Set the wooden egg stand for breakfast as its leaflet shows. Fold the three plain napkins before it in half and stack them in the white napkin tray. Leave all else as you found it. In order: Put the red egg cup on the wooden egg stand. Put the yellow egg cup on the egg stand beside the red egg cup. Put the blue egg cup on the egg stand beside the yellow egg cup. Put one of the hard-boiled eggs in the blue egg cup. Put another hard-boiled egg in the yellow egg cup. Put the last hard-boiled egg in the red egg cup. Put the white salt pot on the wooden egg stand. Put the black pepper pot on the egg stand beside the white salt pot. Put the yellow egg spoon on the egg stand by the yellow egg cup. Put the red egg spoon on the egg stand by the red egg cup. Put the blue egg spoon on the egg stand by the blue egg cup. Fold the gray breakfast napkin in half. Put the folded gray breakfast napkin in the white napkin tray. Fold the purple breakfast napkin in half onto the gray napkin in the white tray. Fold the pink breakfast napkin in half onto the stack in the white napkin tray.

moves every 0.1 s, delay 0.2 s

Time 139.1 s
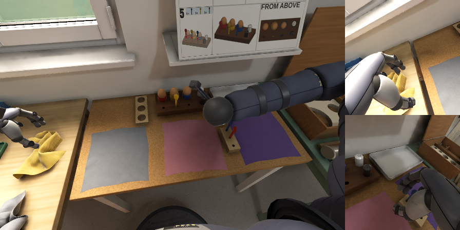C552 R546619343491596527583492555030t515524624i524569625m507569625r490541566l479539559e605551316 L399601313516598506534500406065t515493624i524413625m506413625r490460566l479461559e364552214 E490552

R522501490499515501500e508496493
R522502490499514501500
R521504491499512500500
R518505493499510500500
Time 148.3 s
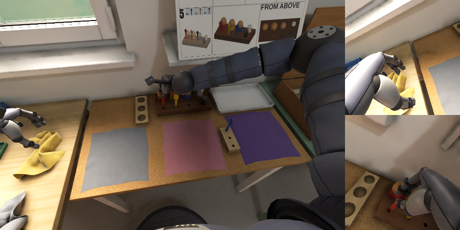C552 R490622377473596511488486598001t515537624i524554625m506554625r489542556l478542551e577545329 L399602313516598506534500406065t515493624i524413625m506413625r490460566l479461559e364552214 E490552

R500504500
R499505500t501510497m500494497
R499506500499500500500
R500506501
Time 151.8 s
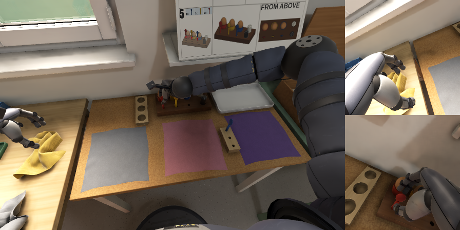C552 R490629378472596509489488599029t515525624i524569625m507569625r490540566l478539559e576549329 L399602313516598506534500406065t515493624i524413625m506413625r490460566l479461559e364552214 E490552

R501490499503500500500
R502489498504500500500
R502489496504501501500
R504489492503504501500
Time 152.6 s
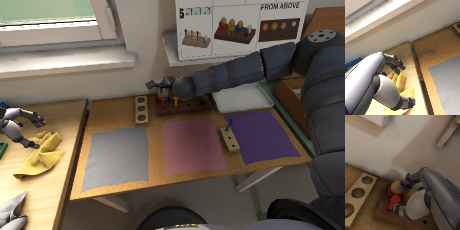C552 R493621373473595517496481598029t515525624i524569625m507569625r490540566l478539559e579546328 L399602313516598506534500406065t515493624i524413625m506413625r490460566l479461559e364552214 E490552

R522498484498515500500
R524499486498515500500
R526500488498516501500e508498497
R528500489498517501500
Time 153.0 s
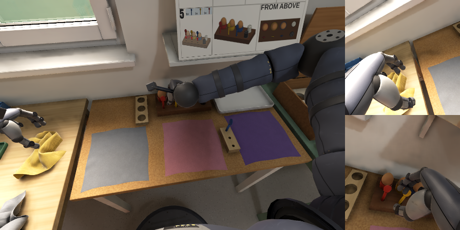C552 R501620366476595522517482597029t515525624i524569625m507569625r490540566l478539559e583546327 L399602313516598506534500406065t515493624i524413625m506413625r490460566l479461559e364552214 E490552

R529500489498517501500
R529500490498516501500
R528500490498516500500
R528500490498516500500
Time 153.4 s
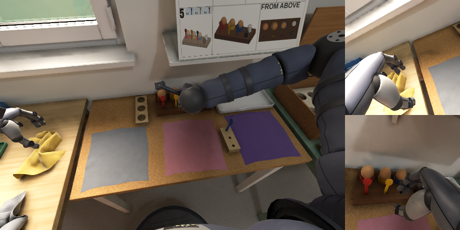C552 R514619361480595524541485590029t515525624i524569625m507569625r490540566l478539559e588546325 L399601313516598506534500406065t515493624i524413625m506413625r490460566l479461559e364552214 E490552

R528500490498516501500
R528500490498516501500
R528500490498516501500
R527500490498516501500
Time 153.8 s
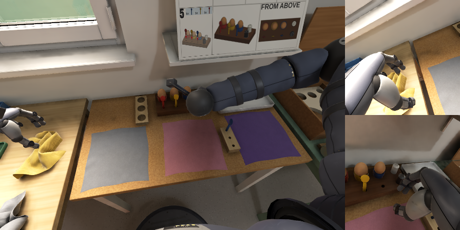C552 R527619357485595526562488578029t515525624i524569625m507569625r490540566l478539559e593547323 L399601313516598506534500406065t515493624i524413625m506413625r490460566l479461559e364552214 E490552

R527499491498516500500
R528499491498517500500
R528500490498517501500
R528501490499516501500
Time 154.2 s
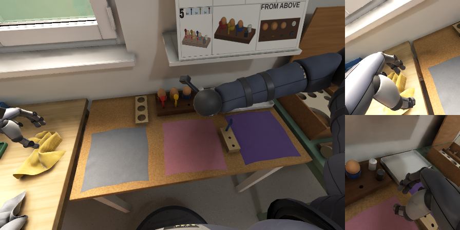C552 R539619352490596527579491560029t515525624i524569625m507569625r490540566l478539559e599549320 L399601313516598506534500406065t515493624i524413625m506413625r490460566l479461559e364552214 E490552

R527501491499515501500e513500491
R525501491499514501500
R523502491499514500500
R520504492499513500500
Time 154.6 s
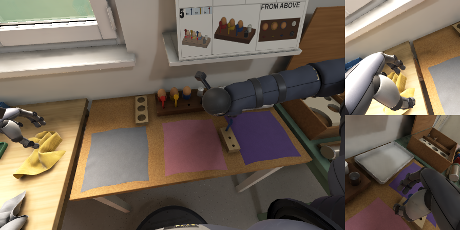C552 R551619348495596527592494540029t515525624i524569625m507569625r490540566l478539559e605549315 L399601313516598506534500406065t515493624i524413625m506413625r490460566l479461559e364552214 E490552

R517505494500511500500
R513507496500507500500
R509509497499505500500
R505511498
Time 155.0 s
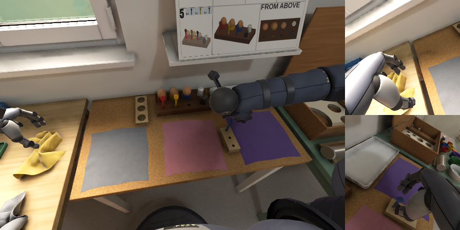C552 R560621345499596527597495522029t515525624i524569625m507569625r490540566l478539559e609551313 L399601313516598506534500406065t515493624i524413625m506413625r490460566l479461559e364552214 E490552

R502512499500501500500
R501512500
R500511500
R500508500
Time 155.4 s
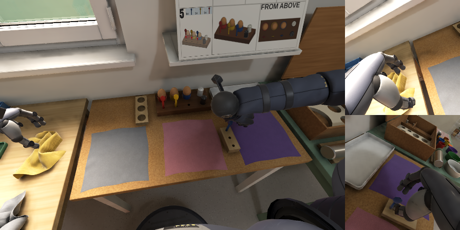C552 R562626344500596526598495519029t515525624i524569625m507569625r490540566l478539559e609554313 L399601313516598506534500406065t515493624i524413625m506413625r490460566l479461559e364552214 E490552

R500505500
R500503500
hold
hold
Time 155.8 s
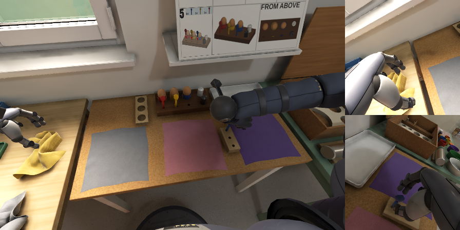C552 R562629344500596526598495519029t515525624i524569625m507569625r490540566l478539559e608555313 L399601313516598506534500406065t515493624i524413625m506413625r490460566l479461559e364552214 E490552

hold
R500500500t500504500i500495500m499495500
hold
Rt500504500i500495500m500495500
Rt500504500i500495500m500495500
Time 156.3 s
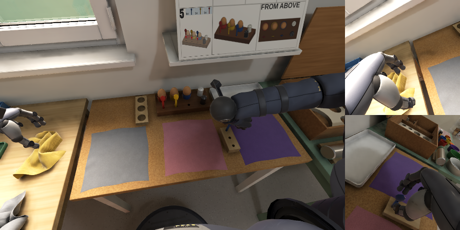C552 R562629344500596526598495519022t515528624i524565625m506565625r490540566l478539559e608555313 L399601313516598506534500406065t515493624i524413625m506413625r490460566l479461559e364552214 E490552

Ri500495500m500495500
Rt500503500i500495500m500495500
Rt500503500i500495500m500495500
Rt500504500i500495500m500495500
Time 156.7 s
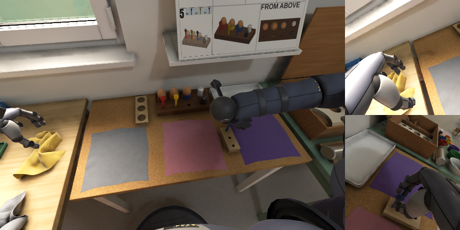C552 R562629344500596526598495519013t515531624i524559625m506559625r490540566l478539559e608555313 L399601313516598506534500406065t515493624i524413625m506413625r490460566l479461559e364552214 E490552

Rt500504500i500494500m500495500
Rt500504500i500494500m500495500
Rt500502500
Rt500504499i499498499m500498499
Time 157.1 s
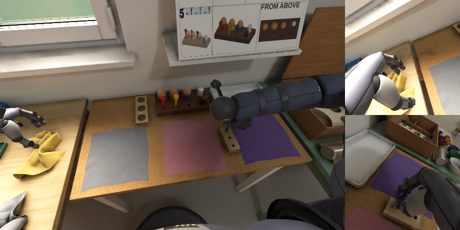C552 R562629344500596526598495519004t515535624i524553626m506554626r490540566l478539559e608555313 L399601313516598506534500406065t515493624i524413625m506413625r490460566l479461559e364552214 E490552

Rt501509497i499497498m500497498r500501498l501501498
Rt501513496i498496498m500496497r500500497
Rt501511496i499495498l501501497
Rt501512497i498493498m499494497r500500497
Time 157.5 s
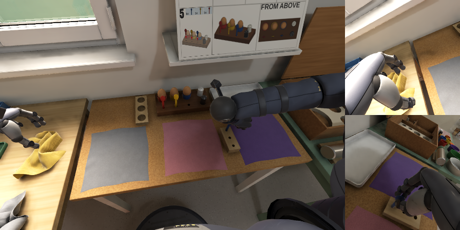C552 R562629344500596526598495519002t515536624i524553626m507553626r490541564l479539558e608555313 L399601313516598506534500406065t515493624i524413625m506413625r490460566l479461559e364552214 E490552

Rr500500497l500500498
Rm499493497l500500498
Rr500500497l500500498
hold
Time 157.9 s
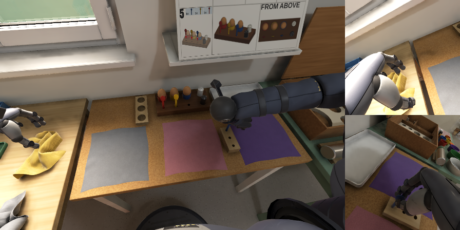C552 R562629344500596526598495519001t515536625i524553626m506553626r490540560l479540555e608555313 L399601313516598506534500406065t515493624i524413625m506413625r490460566l479461559e364552214 E490552

Rt502512496r500501497l500501498
R500498500
R500496500
R500494500m500494497r500501498l500501498
R500492500
